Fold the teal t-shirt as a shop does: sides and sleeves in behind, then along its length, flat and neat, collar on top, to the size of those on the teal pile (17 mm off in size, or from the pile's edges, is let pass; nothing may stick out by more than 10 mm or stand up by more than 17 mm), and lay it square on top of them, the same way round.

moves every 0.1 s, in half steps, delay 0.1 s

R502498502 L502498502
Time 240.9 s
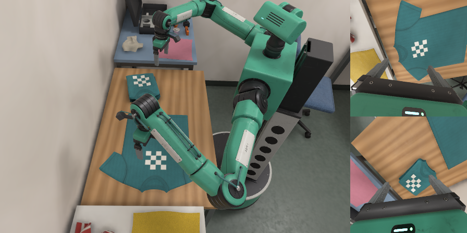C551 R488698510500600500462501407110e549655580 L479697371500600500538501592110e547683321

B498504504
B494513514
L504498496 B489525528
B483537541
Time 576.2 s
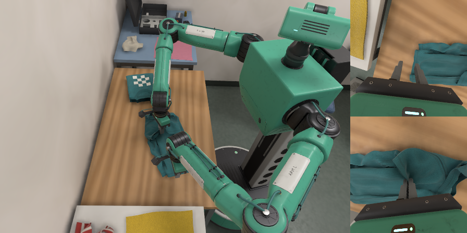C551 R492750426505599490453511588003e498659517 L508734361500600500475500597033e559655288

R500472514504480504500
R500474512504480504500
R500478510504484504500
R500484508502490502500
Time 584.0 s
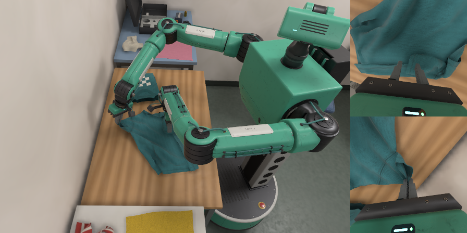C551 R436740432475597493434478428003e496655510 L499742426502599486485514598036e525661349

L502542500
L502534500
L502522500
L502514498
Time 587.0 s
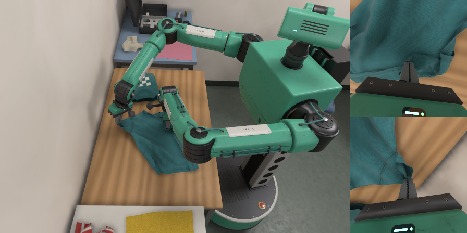C551 R436740431475597494434478428003e496655510 L497746432501600492501508600002e525665352

L498484506504512500500
L500490502
L502494500500502500500
hold
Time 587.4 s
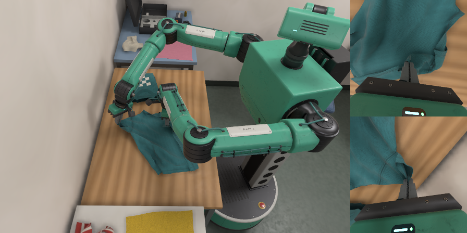C551 R436740431475597494434478428003e496656510 L496742434500600495509505599002e525664352

hold
L500490502502506500500
L498480508502514500500
L496468514502522500500
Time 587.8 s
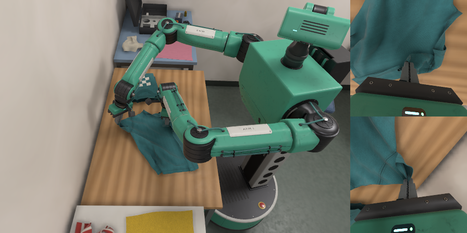C551 R436740431475597494434478428003e496656510 L496741434500600495512505599002e525663352

L499462518502530500500
L501458520504534500500e498482510
L503458520504536500500e498480508
L505458520504536500500e498484512
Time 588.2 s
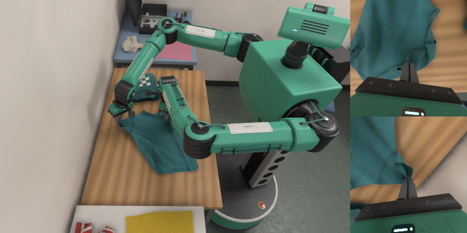C551 R436740432475597494434478428003e496655510 L495734438500600497533503594002e525660354

L507464520504538498500e498490512
Re500502494 L509468520504538498500e498488510
L511470518502536500500
L517472517500536500500
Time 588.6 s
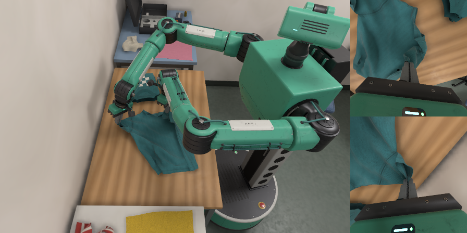C551 R436740432475597494434478428003e496655510 L496727442500600500557500582002e525656356

L521472517500538500500
L527478515500538500500
L529478515500536500500
L531480515500536500500
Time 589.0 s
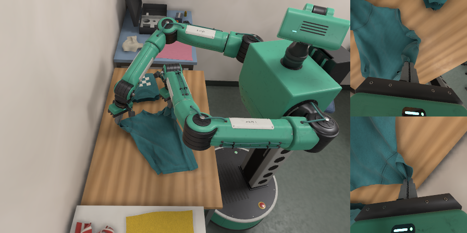C551 R436740432475597494434478428003e496655510 L500722446500600500577500564002e524654358

L533484515500536500500
L535490515500538498500e500492508
L537494515500536498500e500496508
L541500517500536500500e498504514
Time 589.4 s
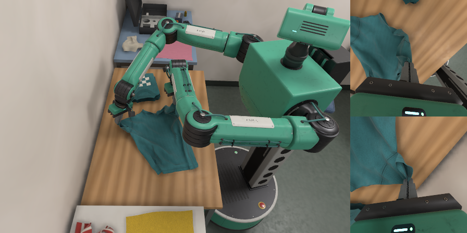C551 R436740431475597494434478428003e496655510 L506719449500600500590500545002e524653360

L545506518500534500500e498508514
L551512518500534500500
L555518516500532500500
L555520516502532500500
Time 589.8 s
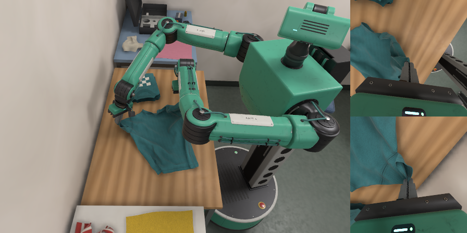C551 R436740431475597494434478428003e496655510 L516721454500600500598500518002e524653363

L555522514500532498500
L550526510500530498500
L546528510500524500500
L542532511500520500500
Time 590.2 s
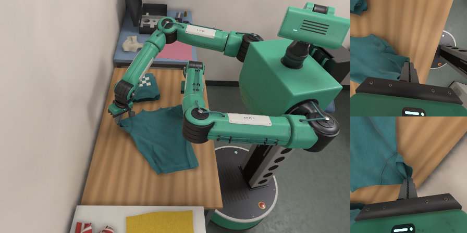C551 R436740431475597494434478428003e496655510 L525725457500600500600500498002e524656366

L540536511500518500500
L538540507500518500500e500518514
L538542507502518500500e500516512
L532544505500516500500e502522512
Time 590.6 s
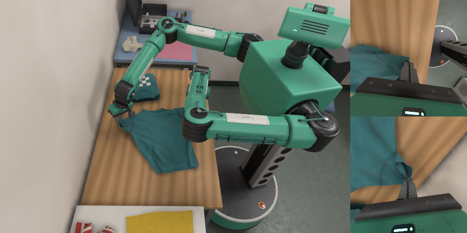C551 R436740431475597494434478428003e496655510 L534734459500600500599500483002e524660369

Re500508500 L530544503500516500500
L526542501500512500500
L522544499500510500500
L514530500500508500500
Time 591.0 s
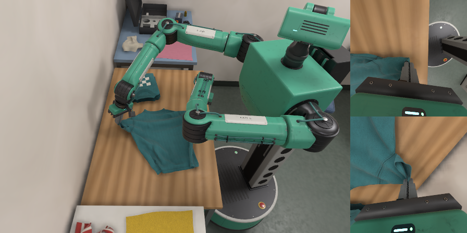C551 R436740431475597493434478428003e496656510 L540744460500600500596500473002e525666372

L512526498
L508512500502502500500e500500500
Le500498500
L502498498
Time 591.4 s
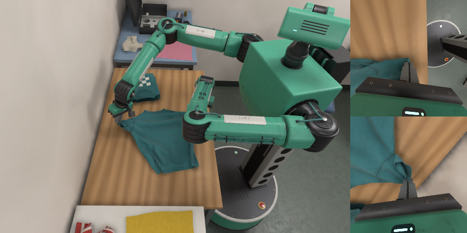C551 R436740431475597494434478428003e496656510 L542749460500600500595500470002e525668373

hold
hold
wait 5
L498488498
R502498500500500498500 L494478496500498500500
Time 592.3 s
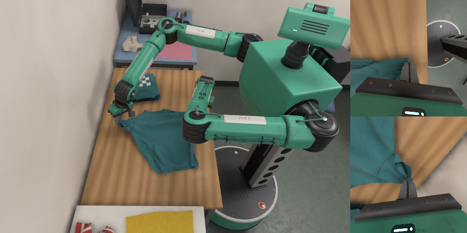C551 R436740431475597494434478428003e496656510 L541749460500600500595500470002e525668373

R502500498500502498500 L488468494500494500500
R502500498500502496500 L484462495500492500500
R502500498500504496500 L480456493500492500500
R502500498500504496500 L476454491498492502500
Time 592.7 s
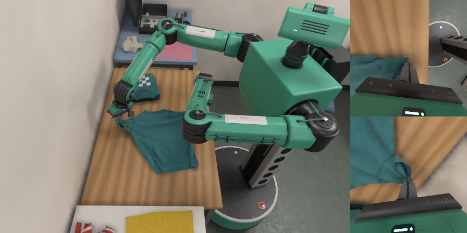C551 R436740431476597494433479429003e496656510 L539744459500600500596500473002e524665371

R502500498 L472456489498490502500
R500500498502502498500 L468458491500486500500
R500500500502504498500 L466460489500482500500
R502500498500504496500 L464460489500482500500
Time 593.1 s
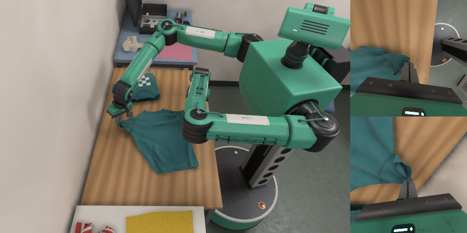C551 R436741431479598495431481430003e495657509 L533734457500600500598500481002e524660368

L462462489500482500500
R502498500500502498500 L460466489500482502500
R502500500500502498500 L458472487500478504500e501478484
R502500498500504496500e498508490 L455476486500474504500
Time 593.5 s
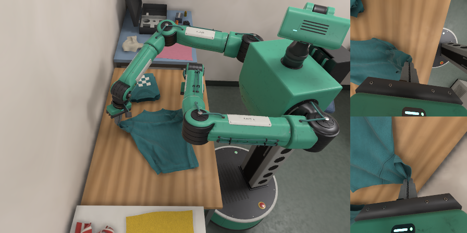C551 R436741431481598495429483432003e495657508 L524726455500600500600500494002e524657365

R502500498e496504486 L453476486500474506500
R500496498502502498500 L451478486500474506500e500492492
R504504500502502498500 L451486486500472508500
R502500500500504496500 L449488486500472508500
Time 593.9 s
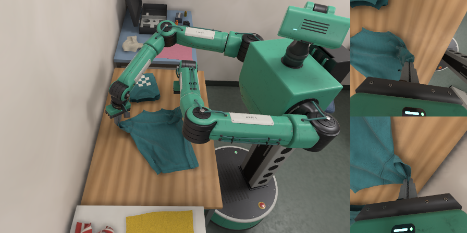C551 R436741431483598496427485433003e495657507 L514722452497600499599503512002e524652362

R502500498500504496500 L447490484500472508500
L449498484500474508500
R502500498502502498500 L449506484500474508500
R502500500500504496500 L449514484500474510500
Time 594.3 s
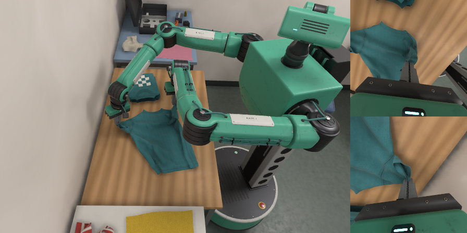C551 R436742431486599496425486435003e495658506 L503721449492600498594508532002e524652361

R502500498500504496500 L451520486500474510500e500506502
L453522486500474510500e500508502
R502498498502502498500 L455524486502476510500e500510500
R502498500502504496500 L459526485502478508500
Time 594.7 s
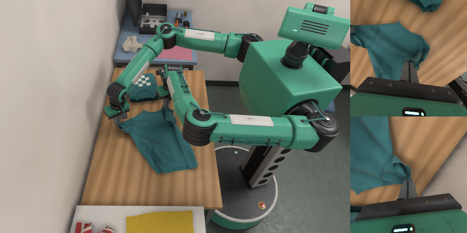C551 R435743431488599497423488437003e495659505 L492725446486599496586514549002e524653361

R502500500 L462532487502480508500
R500500500500504498500 L466536489502480508500
R502500500500504496500 L468540489502482508500
R502500498 L470540489502482508500
